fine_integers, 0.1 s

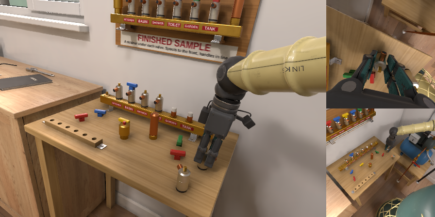R 705 -174 807, -5 11 -99, -92 -40 1, 29. Camera 283 -379 1131, 68 61 -40, 70 -71 9
70546,-17390,80678,-25756,16821,1619,2939

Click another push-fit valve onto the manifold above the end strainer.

70592,-17397,80751,-25744,16804,1571,1870
